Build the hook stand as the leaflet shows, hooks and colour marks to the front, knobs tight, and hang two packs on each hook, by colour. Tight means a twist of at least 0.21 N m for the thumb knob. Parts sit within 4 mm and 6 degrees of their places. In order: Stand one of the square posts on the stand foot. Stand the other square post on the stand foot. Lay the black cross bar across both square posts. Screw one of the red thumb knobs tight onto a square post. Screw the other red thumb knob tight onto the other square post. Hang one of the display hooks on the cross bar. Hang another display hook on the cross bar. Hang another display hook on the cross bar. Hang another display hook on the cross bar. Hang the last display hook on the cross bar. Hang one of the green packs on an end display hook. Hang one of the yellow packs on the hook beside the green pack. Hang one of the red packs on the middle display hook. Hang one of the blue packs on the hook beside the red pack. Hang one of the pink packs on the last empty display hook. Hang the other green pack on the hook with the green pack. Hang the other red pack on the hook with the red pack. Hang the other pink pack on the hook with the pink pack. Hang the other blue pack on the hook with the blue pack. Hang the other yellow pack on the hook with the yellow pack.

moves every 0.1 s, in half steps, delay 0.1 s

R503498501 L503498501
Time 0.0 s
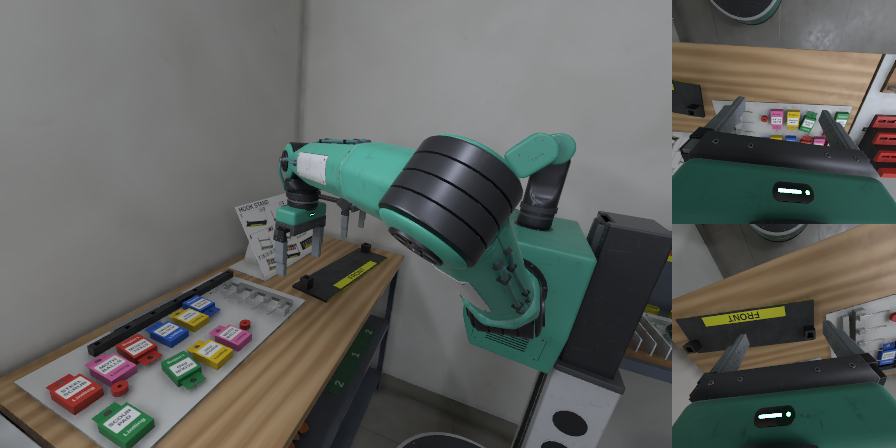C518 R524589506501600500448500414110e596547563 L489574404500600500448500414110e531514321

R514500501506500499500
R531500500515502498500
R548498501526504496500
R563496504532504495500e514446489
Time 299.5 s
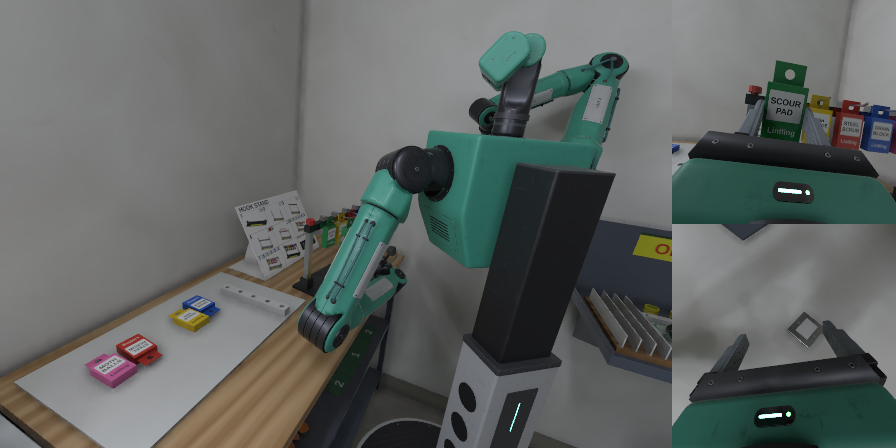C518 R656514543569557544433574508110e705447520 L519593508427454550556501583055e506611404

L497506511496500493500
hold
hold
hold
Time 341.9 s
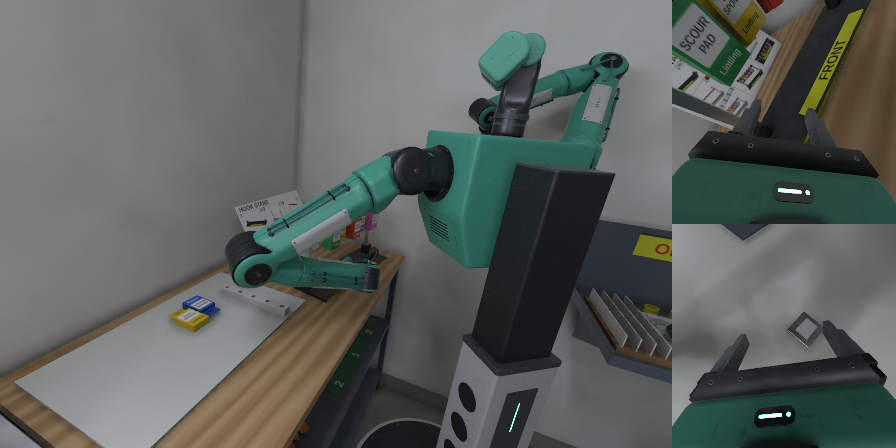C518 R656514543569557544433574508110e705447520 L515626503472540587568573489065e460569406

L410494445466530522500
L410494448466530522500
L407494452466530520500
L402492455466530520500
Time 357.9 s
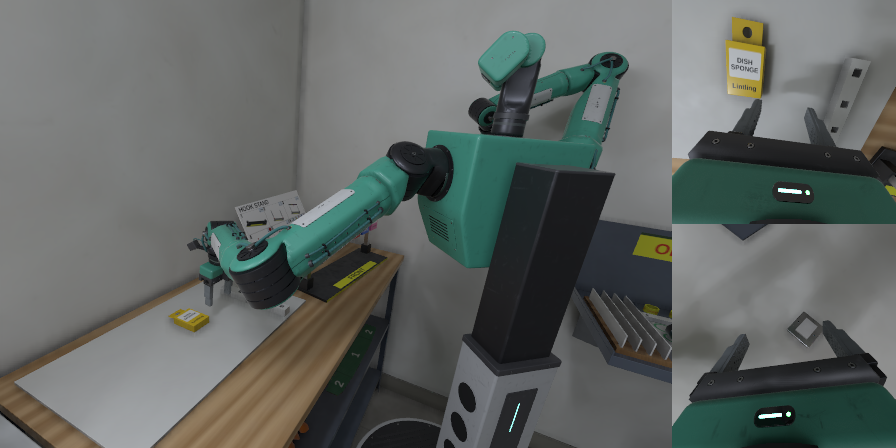C518 R656514543569557544433574508110e705447520 L420635454493600505541498591064e476564376

L428522454492498489500
L448514466494498492500
L467508476495498496500
L486502487
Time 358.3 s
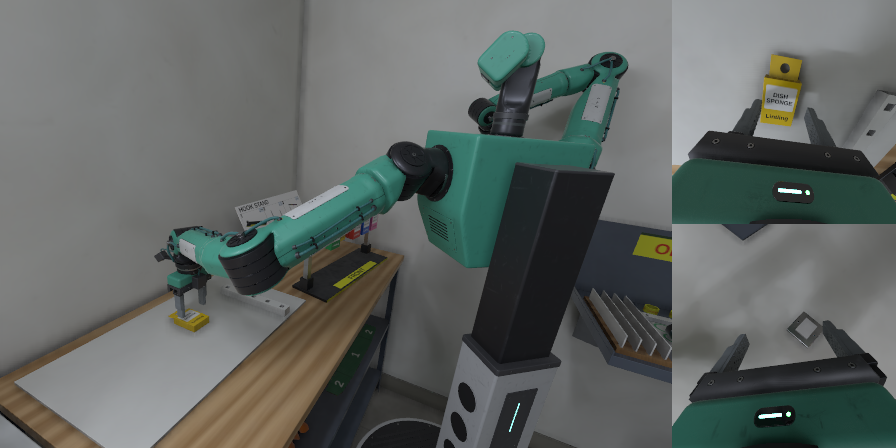C518 R656514543569557544433574508110e705447520 L408640446500600501540499592064e470562381

hold
L504498498500500500500
L502498499
hold
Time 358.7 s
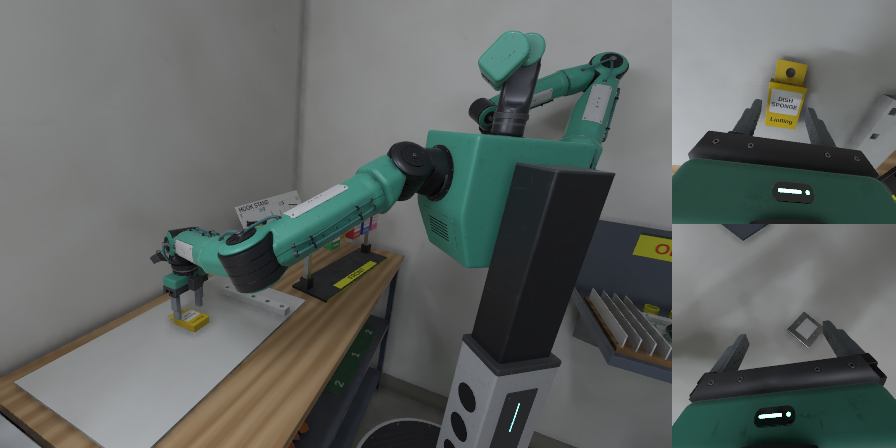C518 R656514543569557544433574508110e705447520 L407640445501600501540499592064e470562381

hold
hold
L506496499
hold
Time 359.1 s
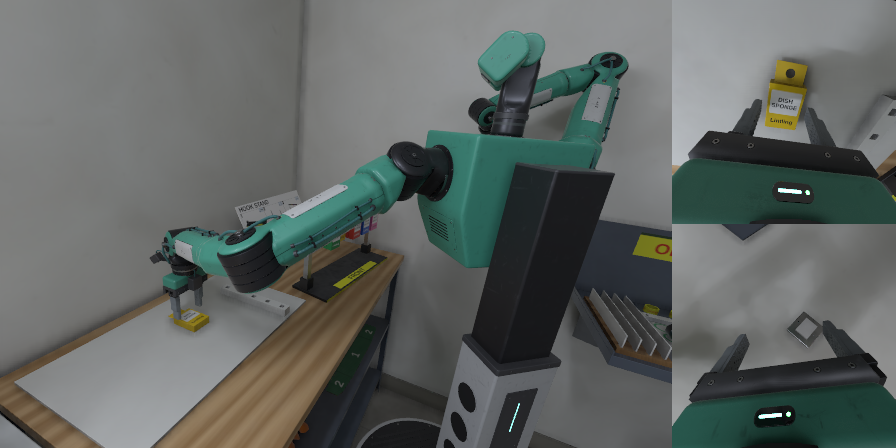C518 R656514543569557544433574508110e705447520 L407640445501600501540499592064e470562381

hold
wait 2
L504502498
L504506500498500501500
L504506498
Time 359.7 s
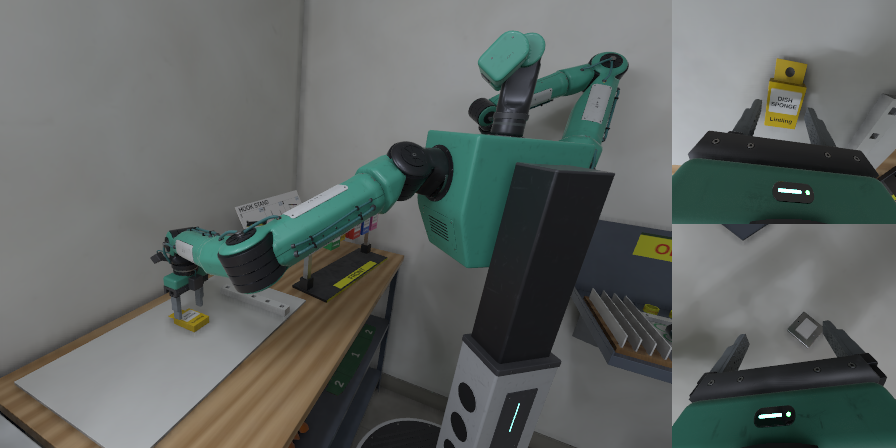C518 R656514543569557544433574508110e705447520 L408640445501600500540499592064e470562381

L504506498
L505508497
L504508498
L502508499
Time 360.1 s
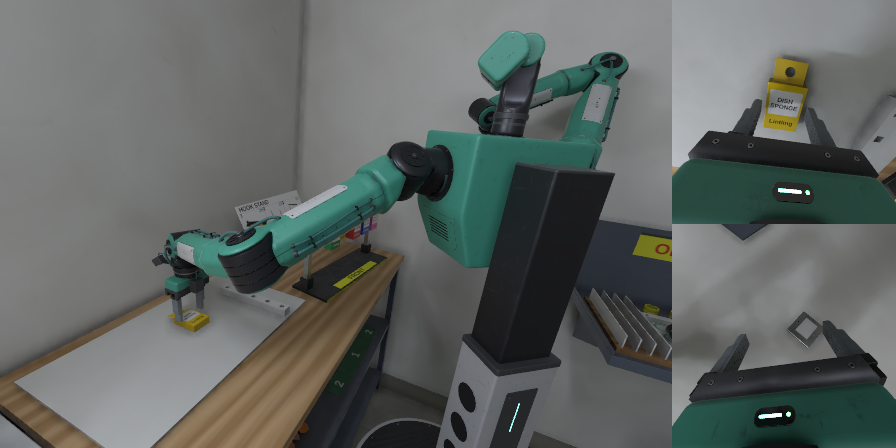C518 R656514543569557544433574508110e705447520 L408642445500600500540500592064e470562381

L502506499
L503506501
L504508498
L502508499
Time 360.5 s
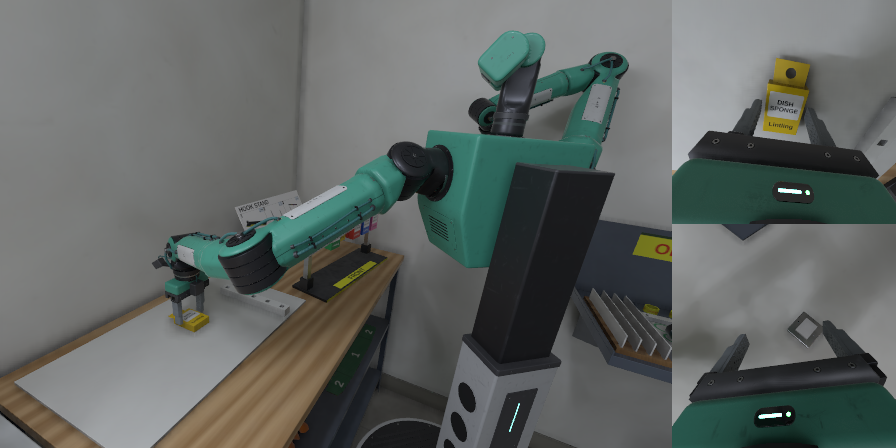C518 R656514543569557544433574508110e705447520 L408644445500600500540500592064e470563382

L502506499
L502506499
L503508496
L504508498
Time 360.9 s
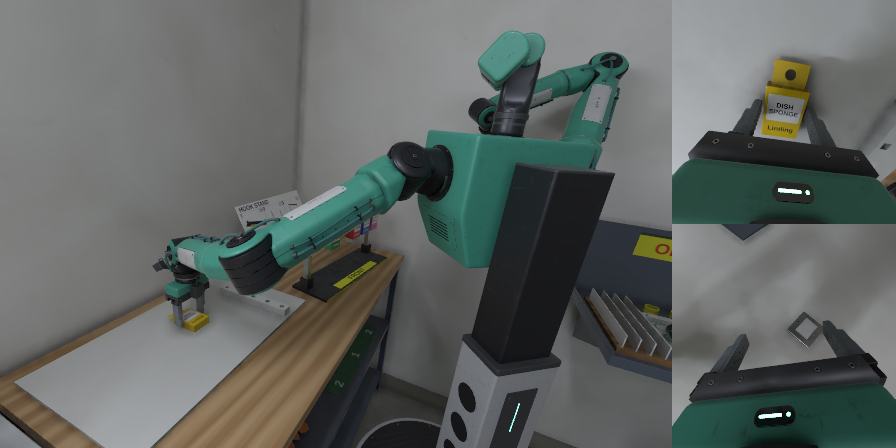C518 R656514543569557544433574508110e705447520 L408647445500600500540500592064e470564383

L502506499500500500500
hold
hold
hold
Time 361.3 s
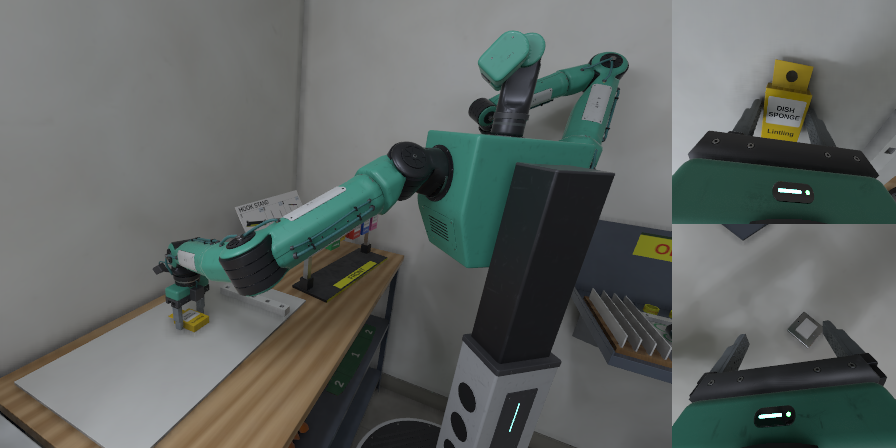C518 R656514543569557544433574508110e705447520 L408648445501600499540500592064e470564383

L504498498500500500497
hold
L502498499500500500497
hold
L502496499500500500497
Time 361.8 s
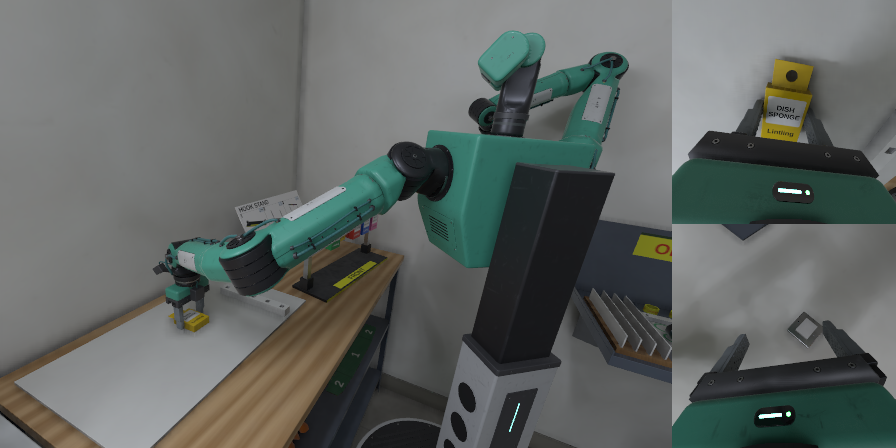C518 R656514543569557544433574508110e705447520 L408648445501600499540500592059e470564383

hold
L504498498500500500497
hold
L502488499
L502470499
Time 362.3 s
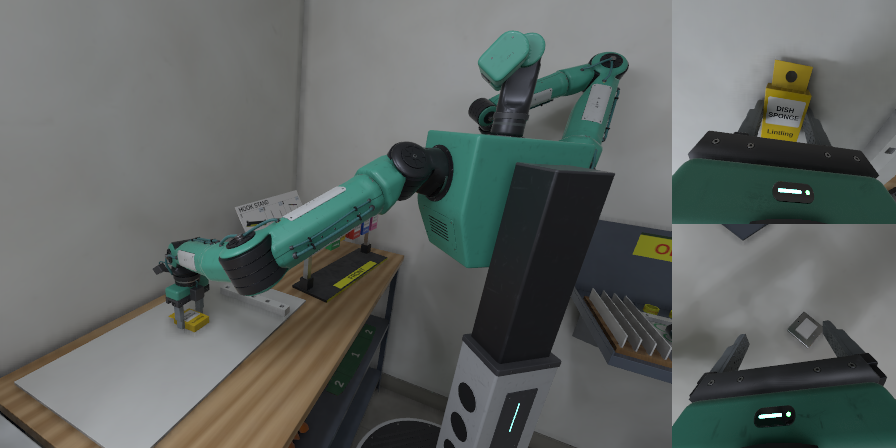C518 R656514543569557544433574508110e705447520 L408648445501600499540500592055e470564383

L510454506502500504500
L523444517504500507500
L540448533507502512500
L560460550512502519500
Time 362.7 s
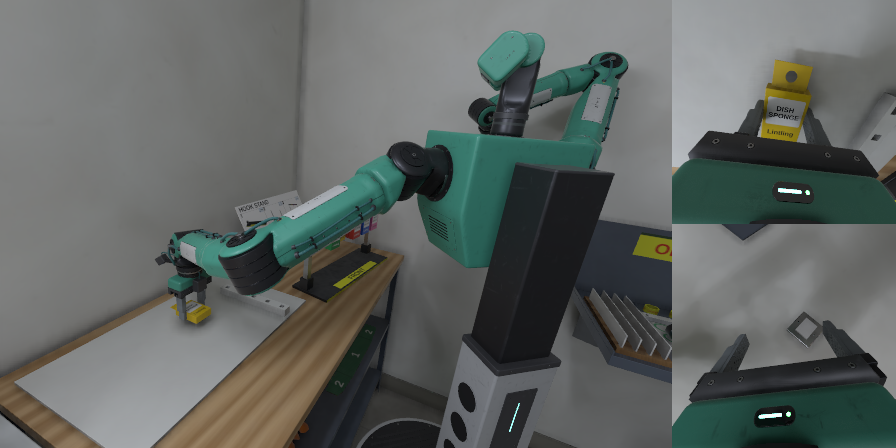C518 R656514543569557544433574508110e705447520 L411639448497600501540500592055e472562378

L574472558514502522500
L580474562515502524500
L584476557516502526500
L588478551516504526500
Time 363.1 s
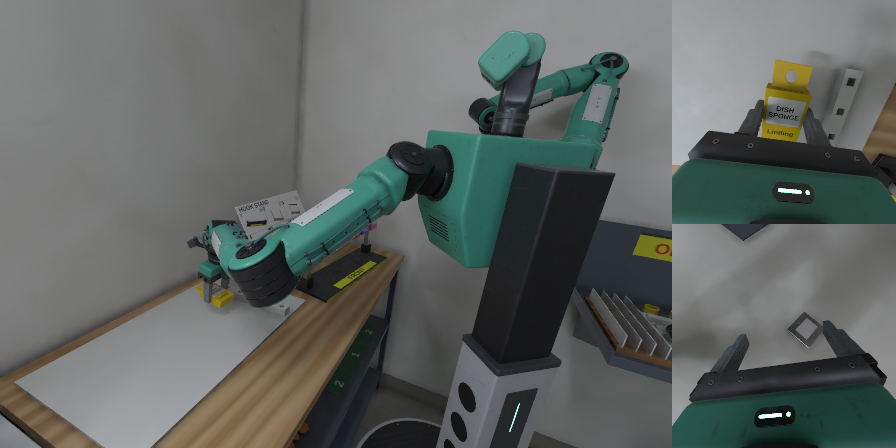C518 R656514543569557544433574508110e705447520 L424633460482598509542499591055e478565374

L592480547516504526500
L595482543516502526500e539538489
L595482538515502524500e543544491
L595484534515502524500e545544495
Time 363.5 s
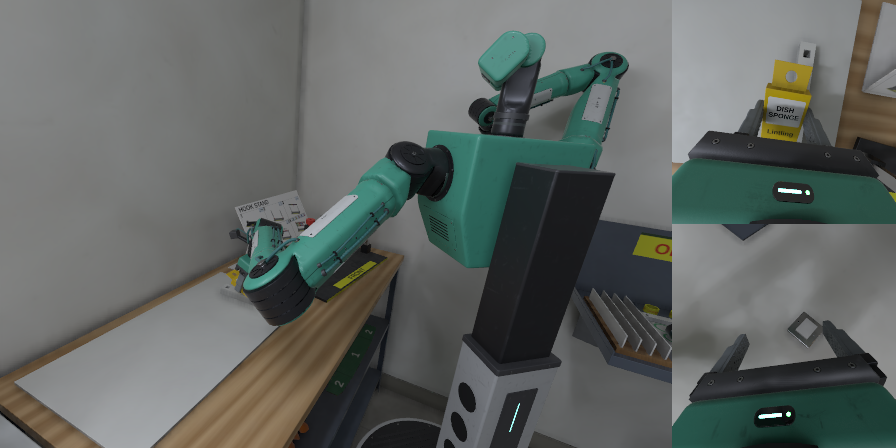C518 R656514543569557544433574508110e705447520 L446629472461590522544497590055e488573370

L597486530516504526500e550546496
L597486526516504526500e557552497
L598484523516502526500e565554500
L599486520514502527500e573554502
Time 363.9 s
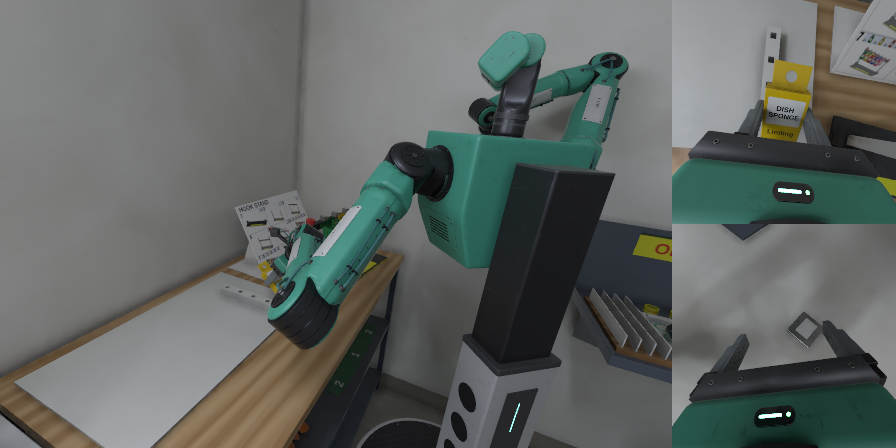C518 R656514543569557544433574508110e705448520 L464626479447579531546497589055e497581369

L600486518514502527500e581552503
L601486517516502526500e587550502
L600484518516504526500e591544502
L600484518516504526500
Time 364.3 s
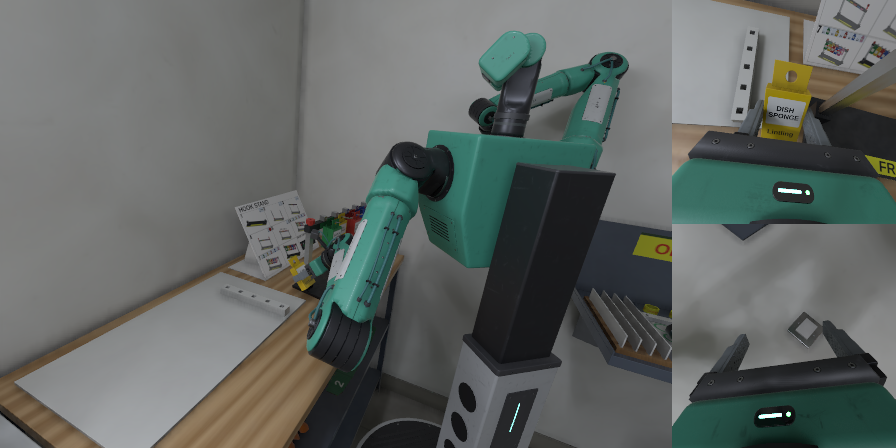C518 R656514543569557544433574508110e705447520 L489623485432562540548497588055e520595371

L598480519517502527500
L598478523517502527500
L596474529515504528500
L592468538516504530500
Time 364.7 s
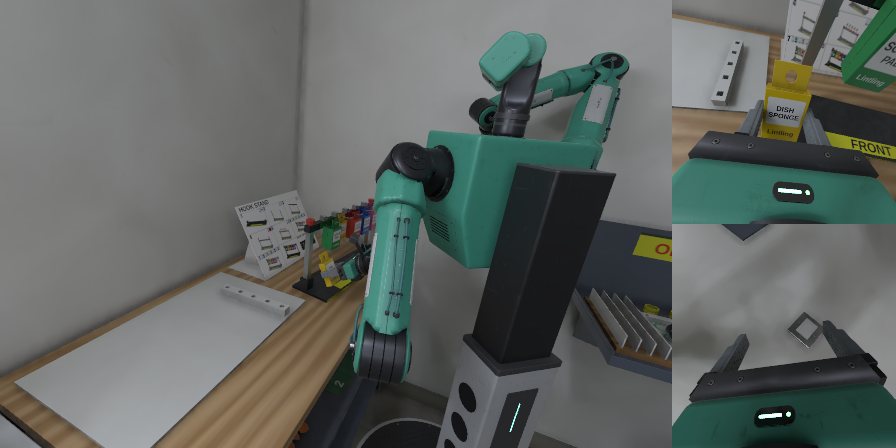C518 R656514543569557544433574508110e705447520 L510618490422542547551497586055e539602374

L581460550518504529500
L567452564518504529500
L548448574516502526500
L528444584514502522500e521550591
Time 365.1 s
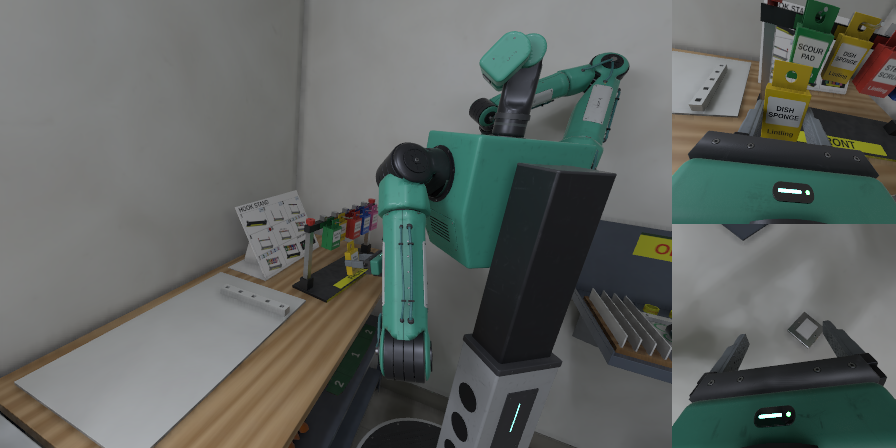C518 R657514543569557544433574508110e705447520 L527609503417518552553499585055e550611388

L512444587510502519500e509544595
L498446582508502516500e504538590
L494456566507502510500
L493470547505502506500
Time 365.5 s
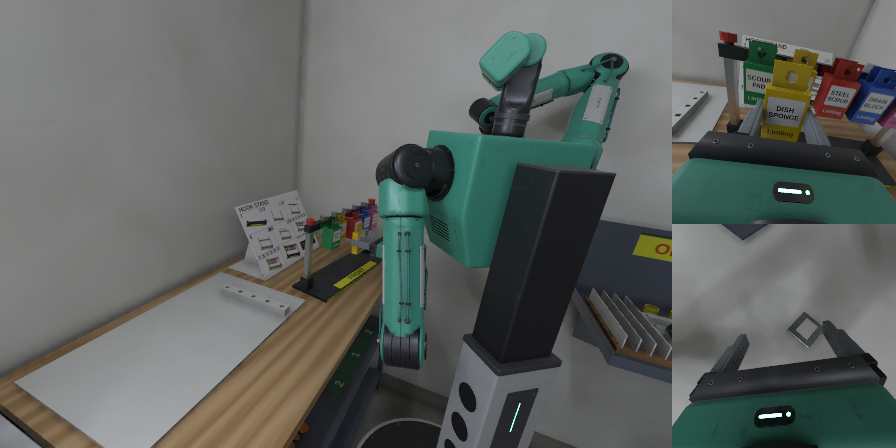C518 R657514544569557544433574508110e705447520 L529598522416503554554500584055e552620407

L495482525
hold
hold
hold
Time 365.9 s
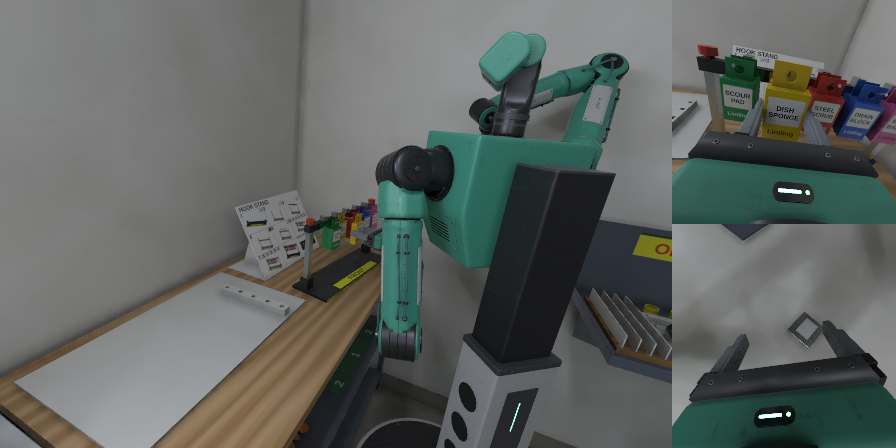C518 R657514543569557544433574508110e705447520 L528595527416501554554499584055e552621411

L499498498501500502500
L497498499
L488500504
L481502508500502500500
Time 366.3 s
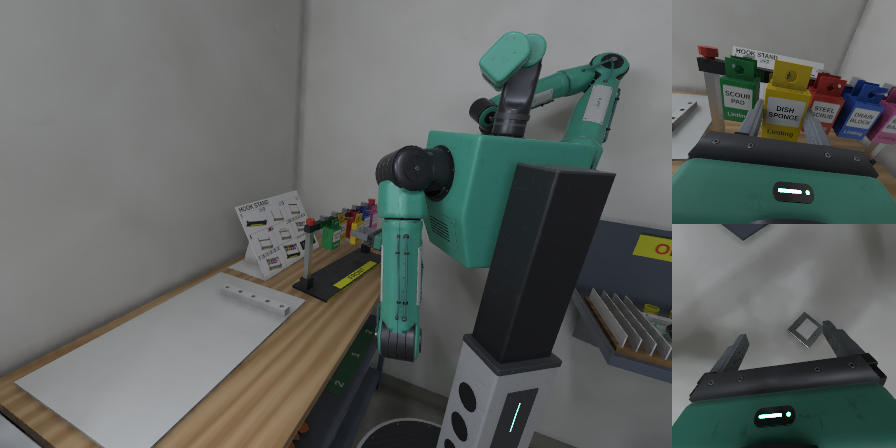C518 R657514543569557544433574508110e705447520 L527595527416500554554500584055e551621411

L479502511
L477504512
L477504512
L481504510
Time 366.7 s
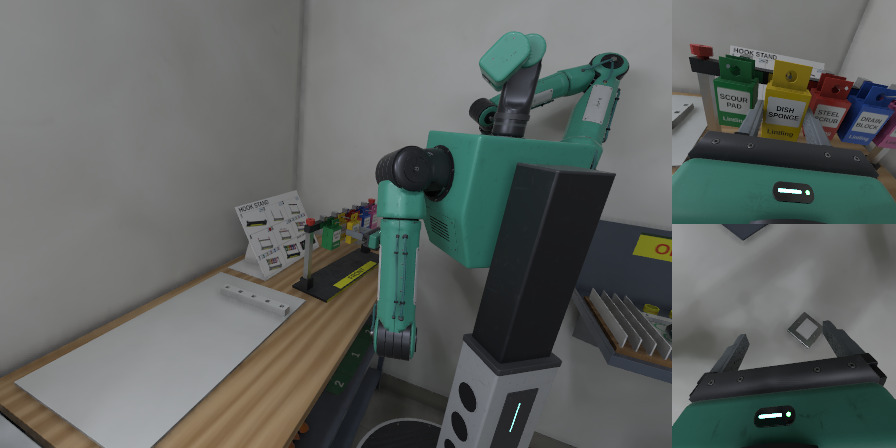C518 R657514543569557544433574508110e705447520 L523595530416500555555500584055e549621412

L482506509501500502500
L484508508
L484508508
L485506506
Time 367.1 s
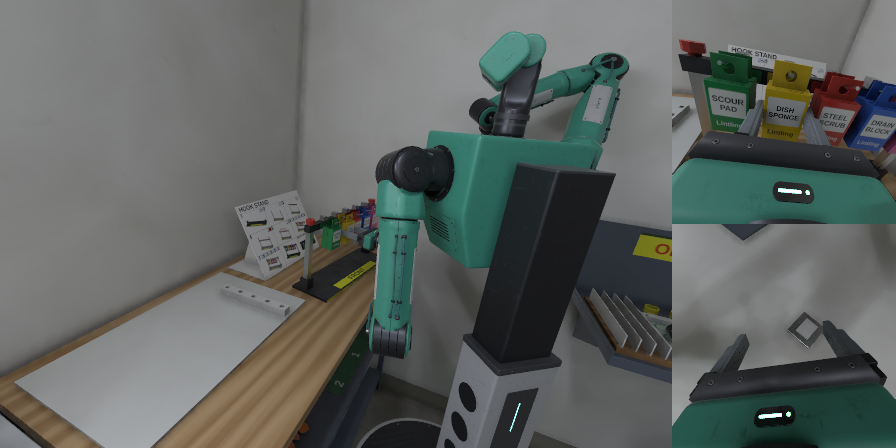C518 R657514543569557544433574508110e705447520 L519597533417499555555500583055e546622415

L492502502
hold
hold
hold
hold
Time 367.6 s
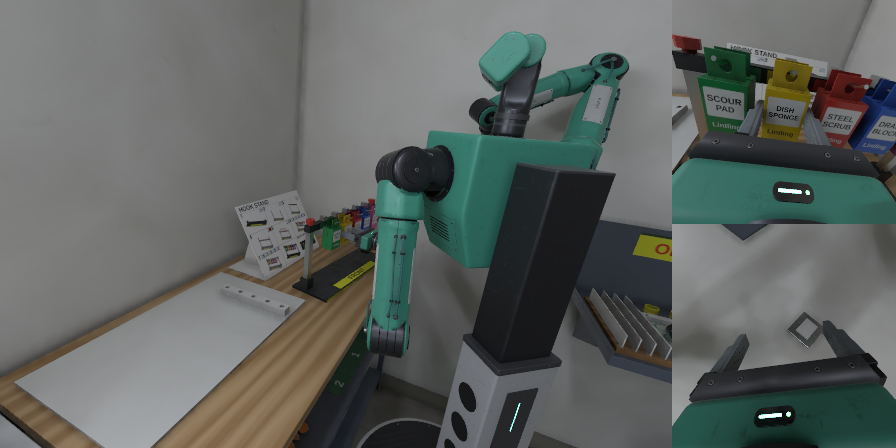C518 R657514543569557544433574508110e705447520 L518598534417499555555500583055e545622415

hold
L496500497
hold
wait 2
L501498497500500500510
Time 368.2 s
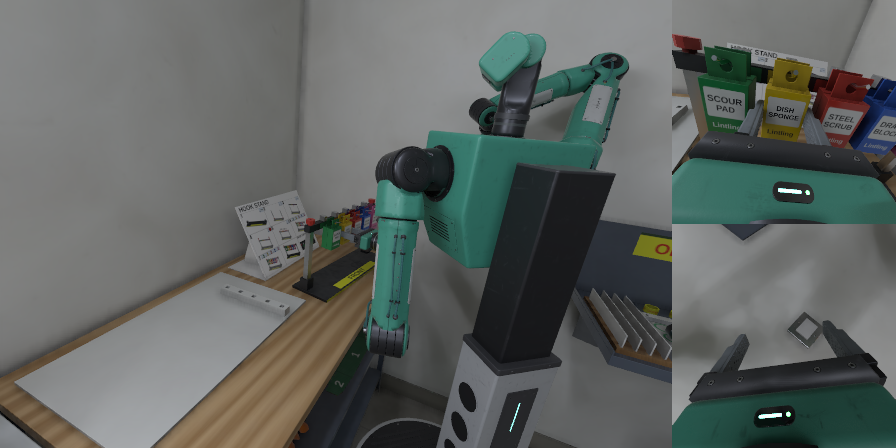C518 R657514543569557544433574508110e705447520 L517598533417499555555500583055e545622415

hold
hold
hold
L505498493
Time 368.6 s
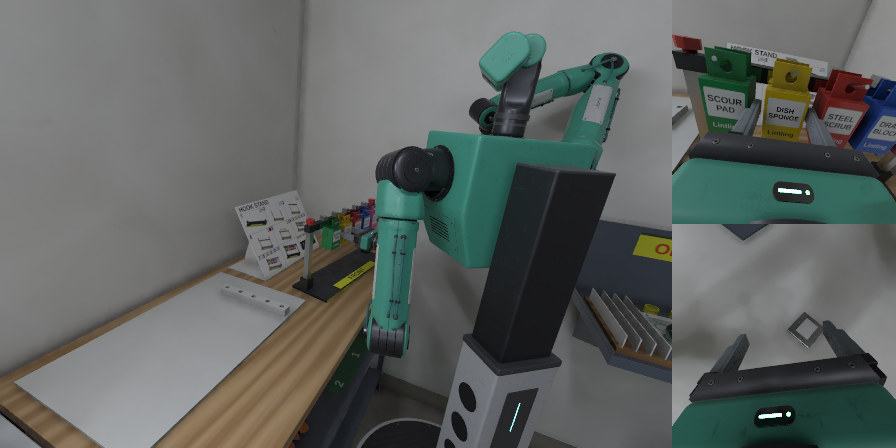C518 R657514543569557544433574508110e705447520 L517598533417499555555500583065e545622415

L520498483
L537498472
L552500461
L560494455505500506512
